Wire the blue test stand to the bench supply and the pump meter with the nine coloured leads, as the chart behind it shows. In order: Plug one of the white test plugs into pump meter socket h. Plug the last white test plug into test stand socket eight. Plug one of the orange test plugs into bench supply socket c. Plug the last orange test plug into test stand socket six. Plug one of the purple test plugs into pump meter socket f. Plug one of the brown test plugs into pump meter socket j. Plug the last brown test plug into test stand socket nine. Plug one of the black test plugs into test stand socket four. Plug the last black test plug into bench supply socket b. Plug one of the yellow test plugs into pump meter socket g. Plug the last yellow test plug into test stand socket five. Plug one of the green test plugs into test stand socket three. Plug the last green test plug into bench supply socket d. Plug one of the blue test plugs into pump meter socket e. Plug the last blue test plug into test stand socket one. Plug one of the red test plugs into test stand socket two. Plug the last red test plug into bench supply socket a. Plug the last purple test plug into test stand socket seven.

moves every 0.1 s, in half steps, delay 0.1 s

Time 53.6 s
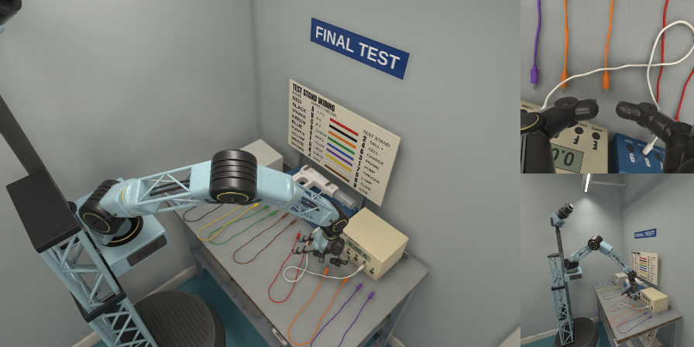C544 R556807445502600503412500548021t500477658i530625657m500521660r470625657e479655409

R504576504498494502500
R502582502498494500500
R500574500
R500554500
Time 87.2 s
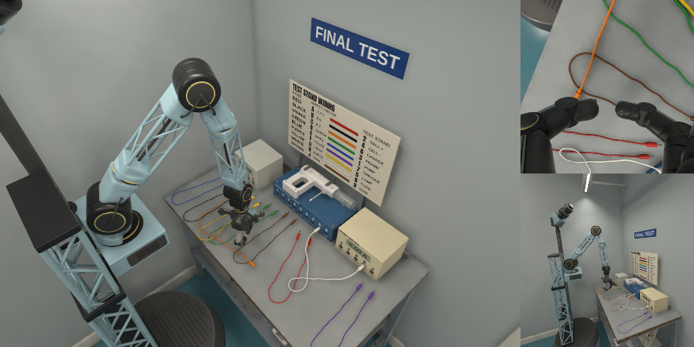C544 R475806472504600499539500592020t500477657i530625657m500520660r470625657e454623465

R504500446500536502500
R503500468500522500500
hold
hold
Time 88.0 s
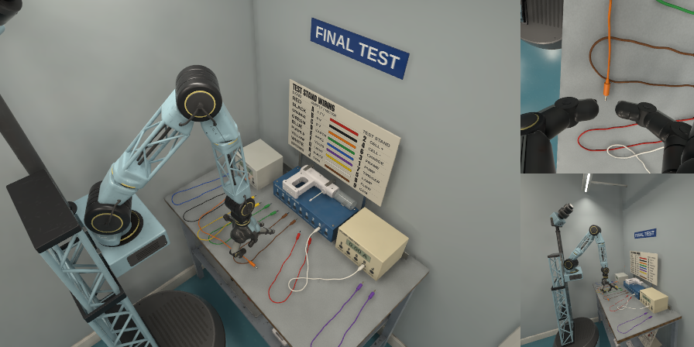C544 R477806459503600498565499576020t500477657i530625657m500520660r470625657e456622456

R500560504498504502500
R498578506498504502500
R498582506
R498576502500502498500
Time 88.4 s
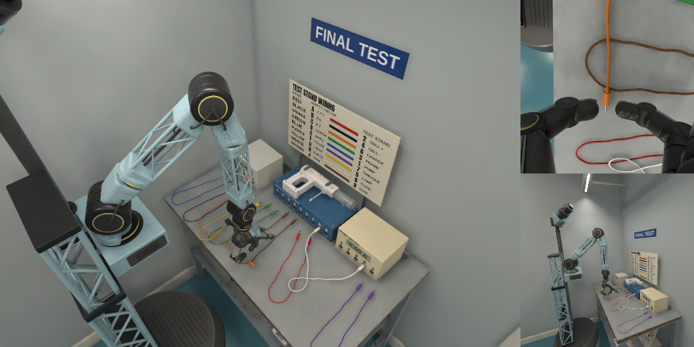C544 R477817460502600497567501574020t500477657i530625657m500520660r470625657e464632463

R500554498
R500534500
R500516500
R498506500500500500500
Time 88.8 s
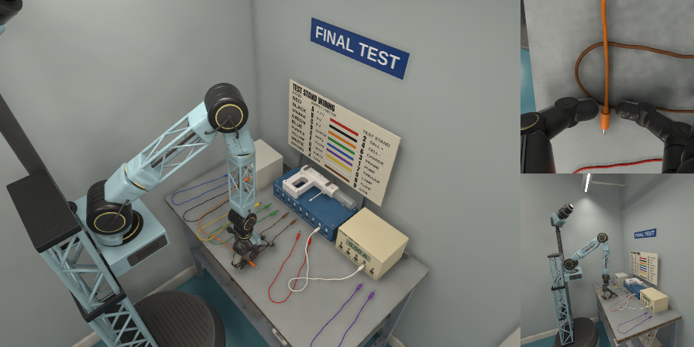C544 R476829460502600497568500574020t500477657i530625657m500520660r470625657e471644470

R500502502t500499502
hold
hold
R500498504
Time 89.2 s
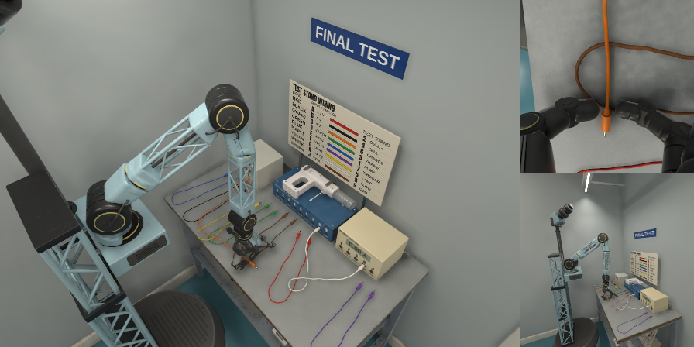C544 R476829460502600497568501574019t500478657i530625657m500520660r470625657e471645470

R500494506t500498502
Rt500498502
R500498502
Rt500501500
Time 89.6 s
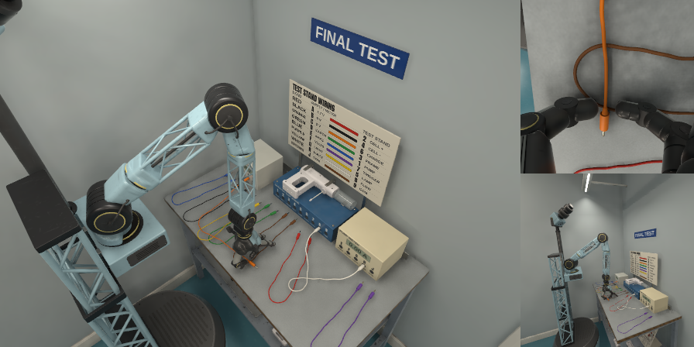C544 R476829461502600497568500574020t500477659i530625657m500520660r470625657e471644471

Rt500501499
Rt500503499m500498500
Rt500505499m500495500
Rt500505500
Rt500504500m500495500
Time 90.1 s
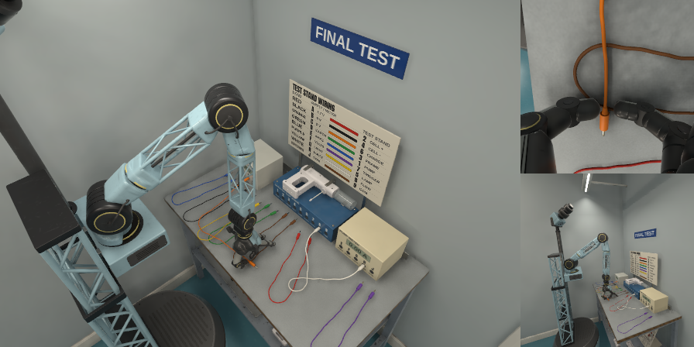C544 R476829461502600497568500574014t500480658i530625657m500517660r470625657e471644471

Rt500503500m500495500
Rt500503500m500495500
Rt500504500m500495500
Rt500504500m500495500
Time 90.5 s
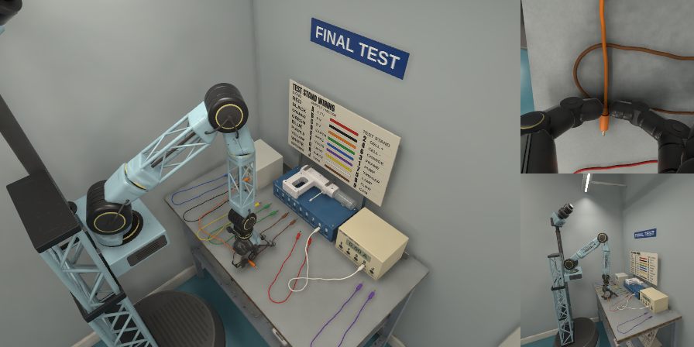C544 R476829461502600497568500574005t500483658i530625657m500512660r470625657e471644471

Rt500505500m500495500
Rt500505500m500495500
Rt500500499m500499499
Rt500503497i500498501m500494496r500497502
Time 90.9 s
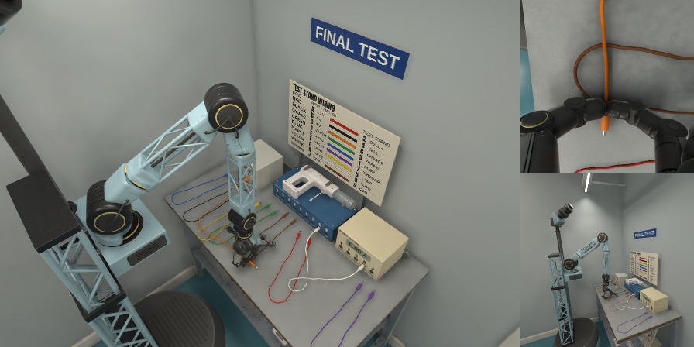C544 R476828461502600497568500574000t500487659i530625657m500508661r470625657e471644471

Rt500504497i500496503m500493496r500494505
Ri500495504r500493506
Ri500493506m500493497r500493505
R500498500t500505498i500492506m500492496r500492506
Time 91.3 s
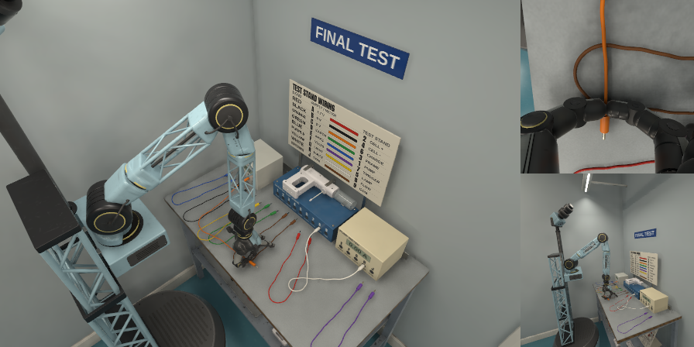C544 R476829461502600497568500574000t500487658i530620660m500507660r470619662e471644471

R504486502t500506497i500492506m500491495r500492506
R506472502i500492506r500493505
R510454504i500492505m500490494r500493505
R512444506t500507496i500493504m500489493r500494503
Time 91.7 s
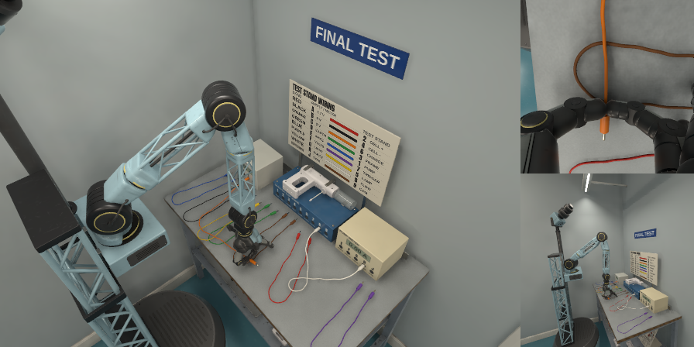C544 R477825461502600497568500574000t500487658i530611668m500507661r470609669e469641469

R510452504i500495503m500488493r500495503
R506470502t500508495i500493504r500495502
R504486502i500493504m500487492r500494503
Ri500494503r500494503
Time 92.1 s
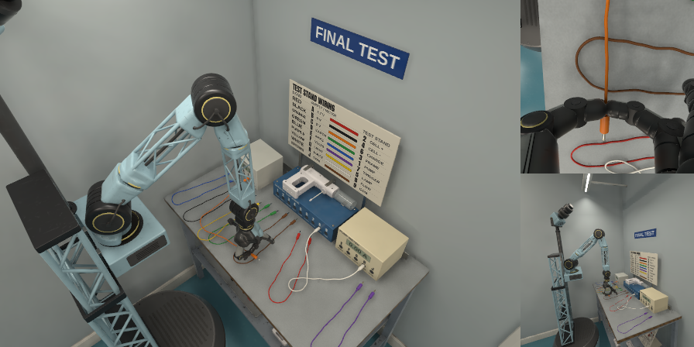C544 R479816462502600497568500574000t500487658i530602673m500507661r470602673e464633463

Ri500495502r500494503
hold
R502498500i500497501
R502486500
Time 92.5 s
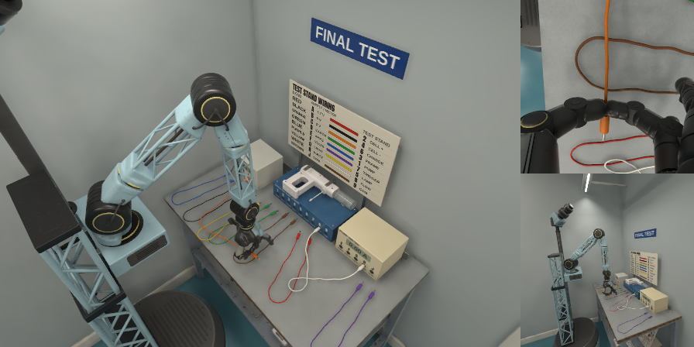C544 R479816462502600497568500574000t500487658i530596675m500507661r470596676e464632463

R506470498500496500500
R526462495500486500500
R554460488500472500500
R583470481500458502500
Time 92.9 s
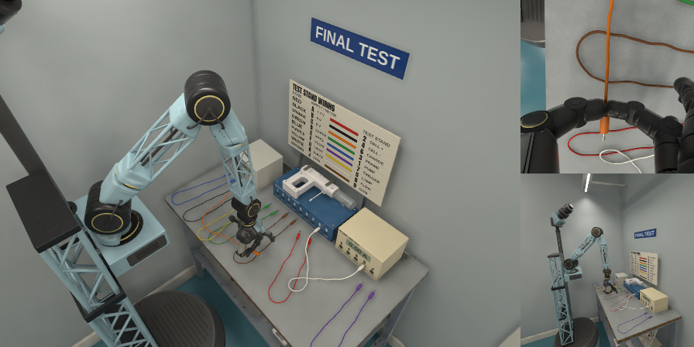C544 R483810461503600497563500578000t500487658i530595676m500507661r470596676e461628458

R601482477502448502500e521510401
R609494481502442502500e529526409
R608500493502438500500e533536415
R599502515500434500500e534542427
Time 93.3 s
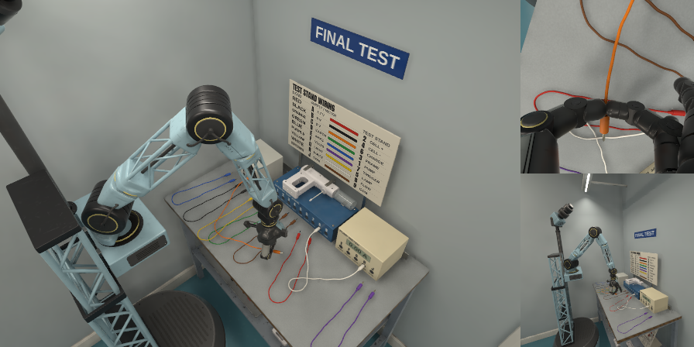C544 R503807458502600499529501596000t500487658i530595676m500507661r470596676e464629440

R587500539502432500500e532544449
R564500572502432500500e529540481
R543500595502432498500e528536507
R523502607500436498500e527534525
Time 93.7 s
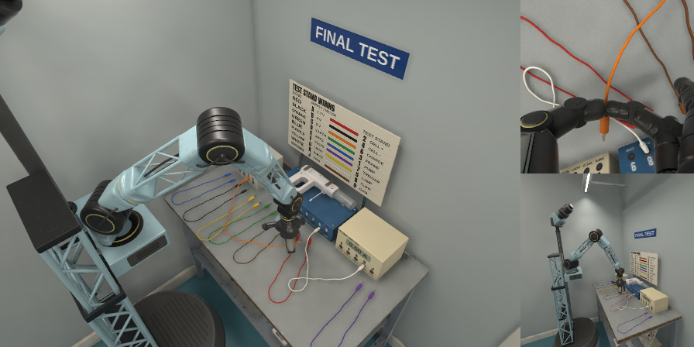C544 R519807468501600500481500598000t500487658i530595676m500507661r470596676e471638429

R515504610500442500500e527534533
R511514604500450500500e527538537
R509524590502456500500
R506542562502470498500
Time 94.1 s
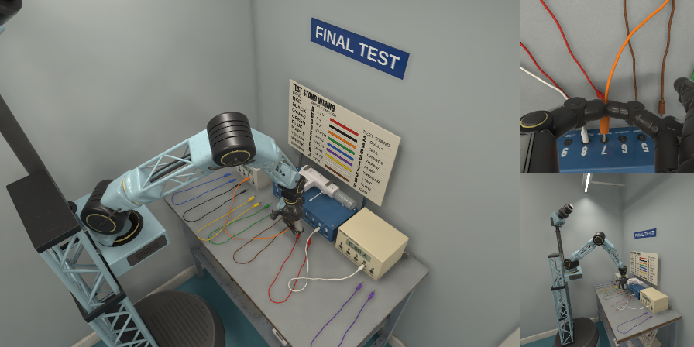C544 R523808489501600501444500583000t500487658i530595676m500507661r470596676e477645434

R507554536502484498500
R517560525
R529554527
R529536525
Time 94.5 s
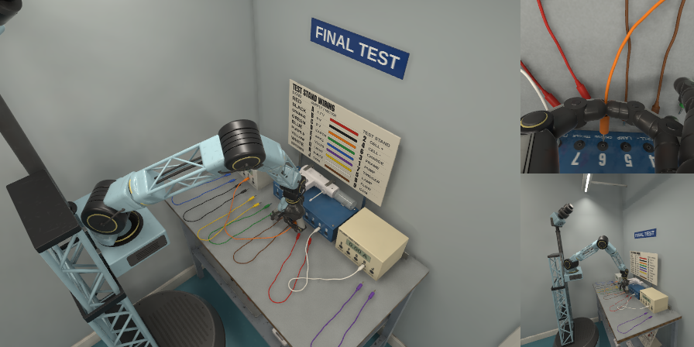C544 R526819498501600501435500576000t500487658i530595676m500507661r470596676e483656440

R521518517
R510506508
hold
hold
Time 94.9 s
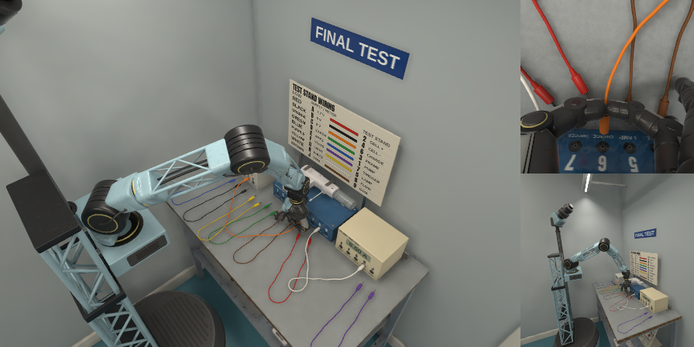C544 R529823501501600502435500576000t500487658i530595676m500507661r470596676e486662443

hold
hold
R502498500498500500500m500488493r500499501
R504498502t500507496m500489493
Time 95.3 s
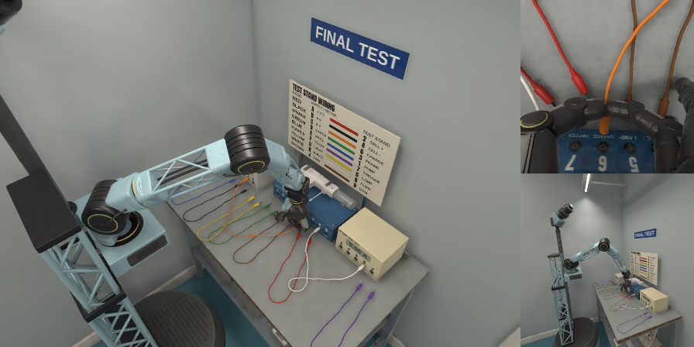C544 R529823501501600502435500576000t500487658i530595676m500507661r470596676e486662443

R506498506m500490494
R508498508500498500500t500506496r500499500
R510500508
R508504506t500506497
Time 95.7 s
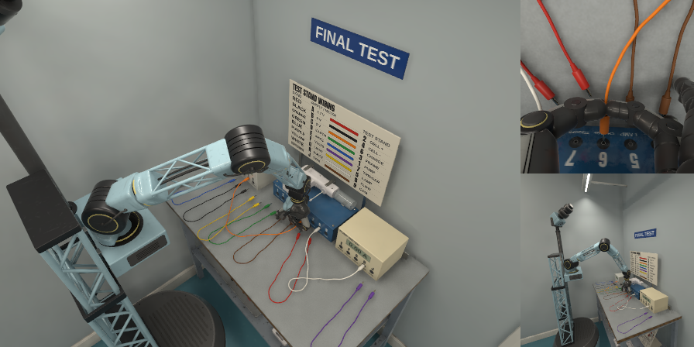C544 R531823502501600501435500576000t500487658i530595676m500507661r470594677e486662444

R506506506m500491495
R506506506
R506504506
R504502504
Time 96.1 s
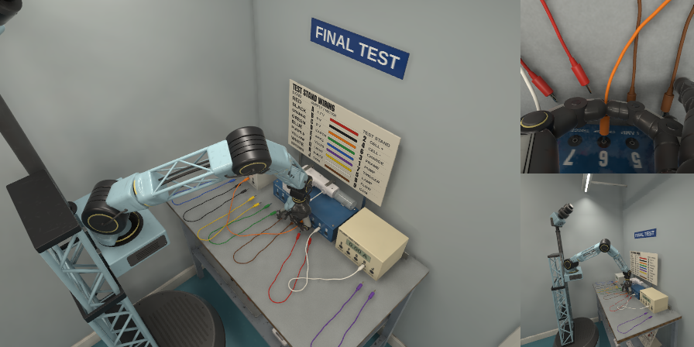C544 R532824503501600501435500576000t500487658i530595676m500507661r470595676e487664445

R504498506
R506492506
R506488506
R506486506
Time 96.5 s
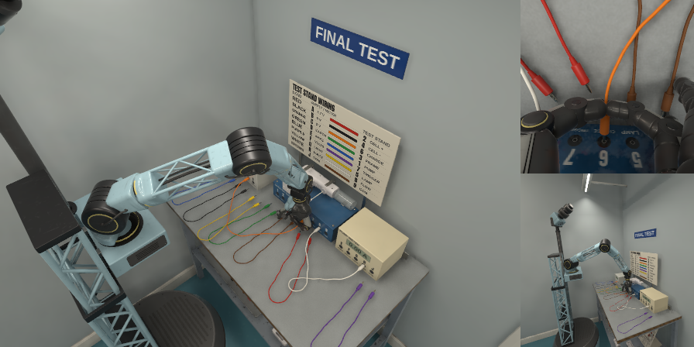C544 R532824503501600501435500576000t500487658i530595676m500507661r470595676e487665445

R504486506
R506486508
hold
hold
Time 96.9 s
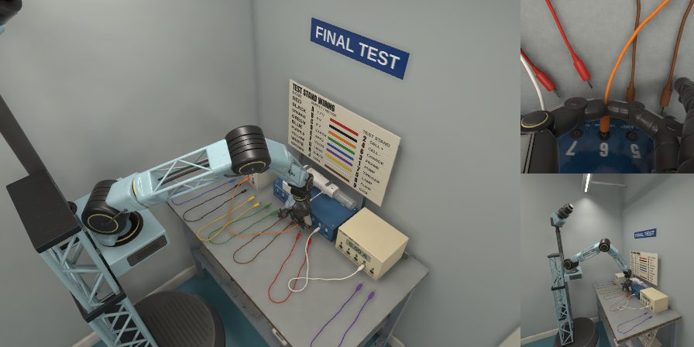C544 R533821504501600501435500576000t500487659i530595676m500507661r470595676e486663444

R500498502
R500496502
hold
R502498504500498498500
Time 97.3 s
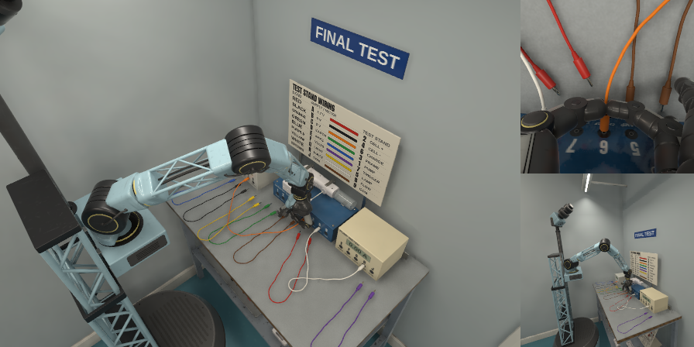C544 R533821504501600501435500576000t500487659i530595676m500507661r470595676e486663445

R504498504502494496500
R508498508504492496500
R510496508506490494500
R510498510506490494500
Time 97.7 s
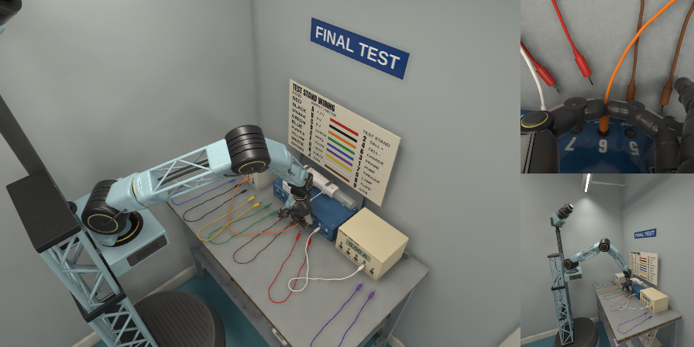C544 R534821504503600502432500573000t500487659i530595676m500508661r470595676e486663444

R512498512506490494500
R514498512506492496500
R514498510
R514498512502498498500
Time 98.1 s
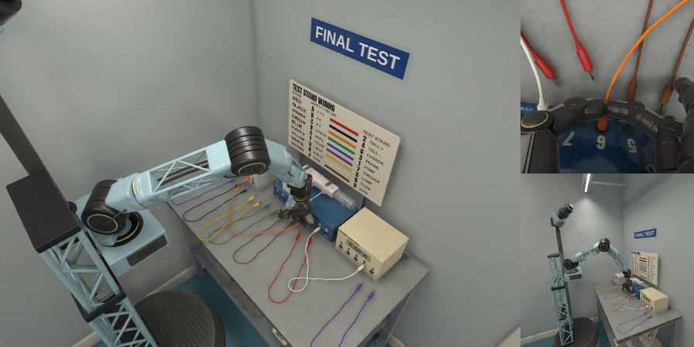C544 R535821505505600505427500569000t500487659i530595676m500508661r470595676e486663443

R516498513
hold
R500500500500500500500
hold
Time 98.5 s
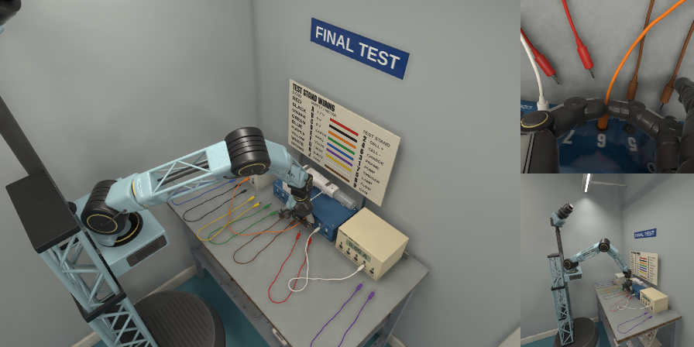C544 R535821505505600505427500569000t500487660i530595676m500508661r470595676e486663443

hold
hold
hold
hold
R500500500
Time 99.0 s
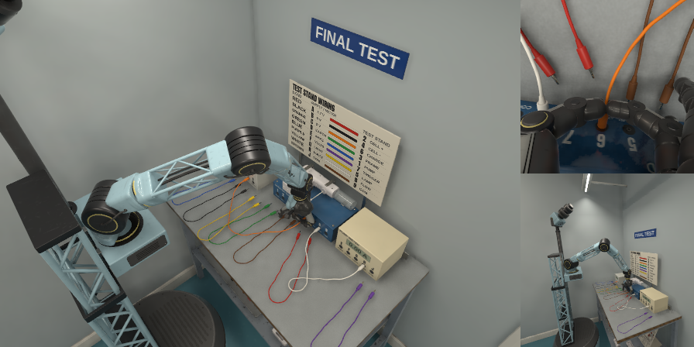C544 R535821505505600505427500569000t500486660i530595676m500508661r470595676e486663443

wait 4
Rt500504496i500505498m500494496r500505498
Rt500497498i500515492m500503498r500518490
Rt500492499i500522487m500511499r500522487
Rt500491500m500513500r500520486
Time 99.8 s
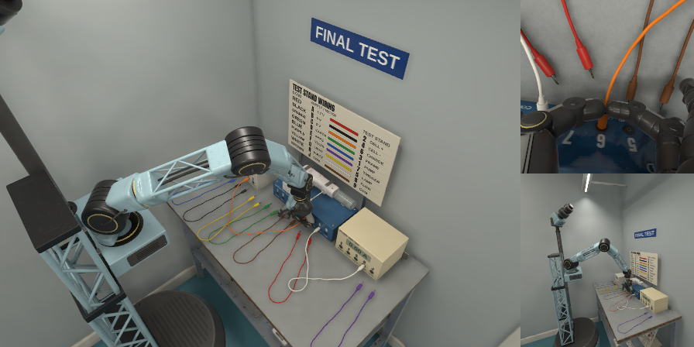C544 R535821505505600505427500569001t500485658i530605671m500509659r470606671e486663443

Rt500493500i500515489r500515489
Ri500510492
Rm500501500
hold
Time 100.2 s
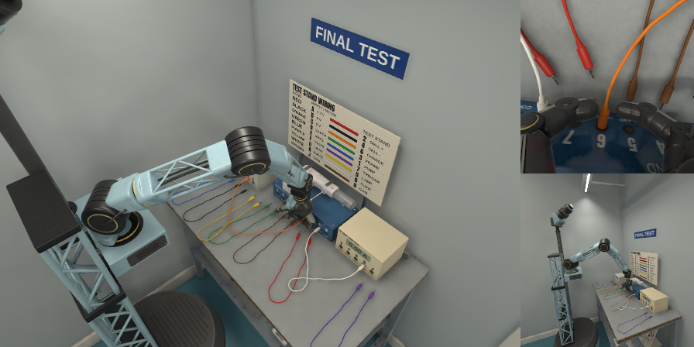C544 R535821505505600505427500569020t500477658i530623658m500521660r470624657e486663443

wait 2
R498490498
R496478496500500498500
R496478496
hold
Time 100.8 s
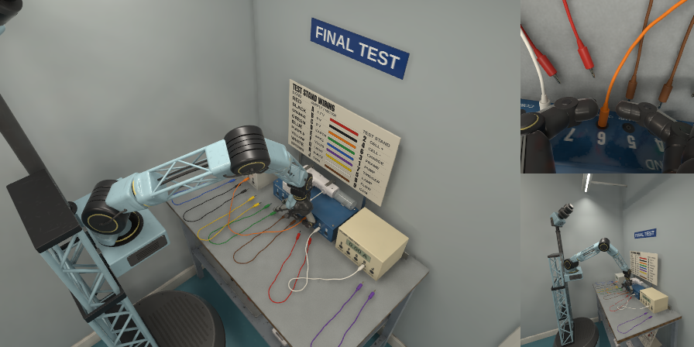C544 R535819505506600505427501569021t500477658i530625657m500521660r470625657e485661442

hold
R500500500
hold
hold
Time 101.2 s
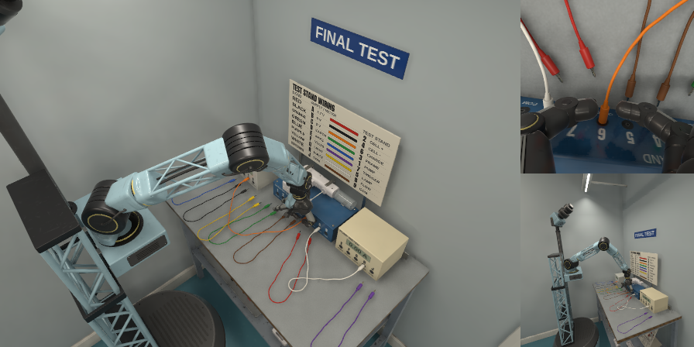C544 R534818505506600505427501569021t500477658i530625657m500521660r470625657e485660442

R500484500
R500464500
R500432498
R502410496
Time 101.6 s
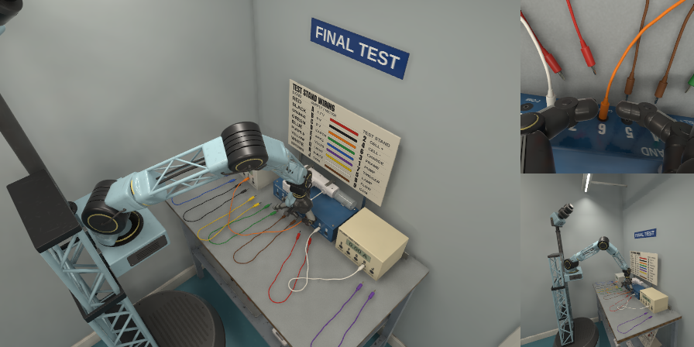C544 R534815505506600505427501568021t500477658i530625657m500521660r470625657e484657442

R509398484
R517402467
R532422445500502500500
R544446427500504502500e486486434
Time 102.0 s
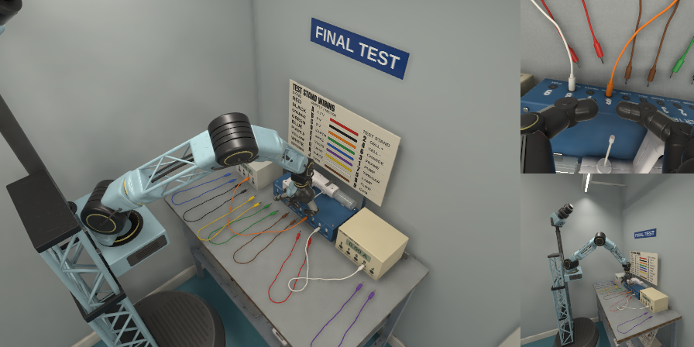C544 R536795501507600505427501568021t500477658i530625657m500521660r470625657e477646435

R553472410500506502500e498506430
R557490404500506502500
R559500404498504502500
R557502404498504502500
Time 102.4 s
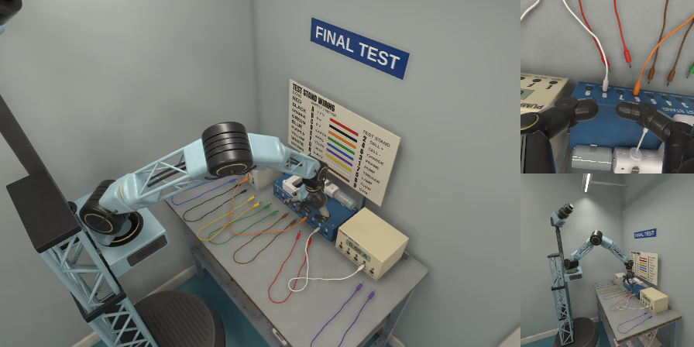C544 R546788484506600505430501571021t500477658i530625657m500521660r470625657e475645422

R557500404498506500500
R557500402500506500500
R557500402500504500500
R559500402498504502500e506536450
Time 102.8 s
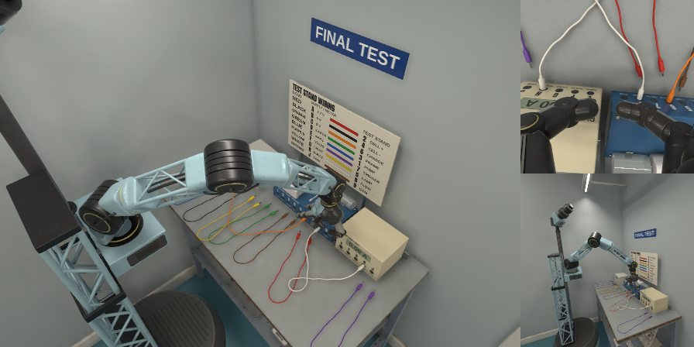C544 R558788465505600504432500573021t500477658i530625657m500521660r470625657e476650411

R559500404498506502500e507538456
R559502404498506500500e507540460
R557506404498506500500
R557512406
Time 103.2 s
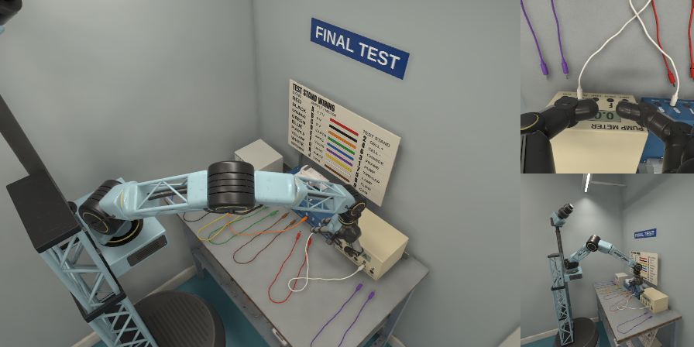C544 R570788445504600504434500575021t500477658i530625657m500521660r470625657e478658401

R549530416498504500500
R542550429498504500500
R529564455
R515568478
